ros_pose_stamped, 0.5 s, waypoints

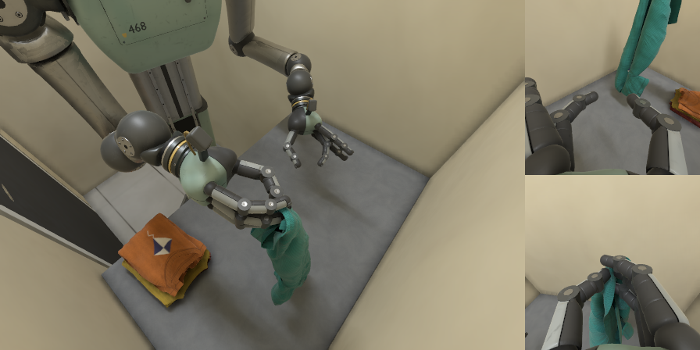R 595 -36 469, 88 45 -15, 46 -89 0, 0, tips 0 -11 144, 23 -7 143, 0 6 149, -23 -3 143. L 446 183 264, 82 -47 -34, -50 -87 0, 42, tips 0 31 145, 23 -102 129, 0 -29 147, -23 -103 129. Base. Camera 721 -136 785, -48 30 -82, 55 83 -2
right_pose: {position: {x: 0.5953, y: -0.0363, z: 0.4693}, orientation: {x: -0.737, y: -0.178, z: -0.634, w: 0.155}}
right_gripper: {position: 0.0000}
right_thumb: {thumb_x: 0.0000, thumb_y: -0.0109, thumb_z: 0.1438}
right_index: {index_x: 0.0230, index_y: -0.0074, index_z: 0.1435}
right_middle: {middle_x: 0.0000, middle_y: 0.0061, middle_z: 0.1490}
right_ring: {ring_x: -0.0230, ring_y: -0.0031, ring_z: 0.1434}
left_pose: {position: {x: 0.4457, y: 0.1830, z: 0.2642}, orientation: {x: 0.790, y: -0.212, z: 0.556, w: 0.148}}
left_gripper: {position: 0.0420}
left_thumb: {thumb_x: 0.0000, thumb_y: 0.0306, thumb_z: 0.1451}
left_index: {index_x: 0.0230, index_y: -0.1024, index_z: 0.1293}
left_middle: {middle_x: 0.0000, middle_y: -0.0291, middle_z: 0.1465}
left_ring: {ring_x: -0.0230, ring_y: -0.1031, ring_z: 0.1287}
base: {forward: 0.0000, left: 0.0000, turn_left: 0.000}

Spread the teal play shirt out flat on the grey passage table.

right_pose: {position: {x: 0.5853, y: -0.0105, z: 0.5180}, orientation: {x: -0.695, y: -0.188, z: -0.671, w: 0.176}}
right_thumb: {thumb_x: 0.0000, thumb_y: 0.0011, thumb_z: 0.1388}
right_index: {index_x: 0.0230, index_y: -0.0073, index_z: 0.1437}
right_middle: {middle_x: 0.0000, middle_y: -0.0083, middle_z: 0.1428}
right_ring: {ring_x: -0.0230, ring_y: -0.0034, ring_z: 0.1432}
left_pose: {position: {x: 0.4454, y: 0.1837, z: 0.2641}, orientation: {x: 0.790, y: -0.212, z: 0.556, w: 0.148}}
left_gripper: {position: 0.0419}
left_thumb: {thumb_x: 0.0000, thumb_y: 0.0302, thumb_z: 0.1450}
left_index: {index_x: 0.0230, index_y: -0.1022, index_z: 0.1295}
left_middle: {middle_x: 0.0000, middle_y: -0.0292, middle_z: 0.1465}
left_ring: {ring_x: -0.0230, ring_y: -0.1033, ring_z: 0.1286}
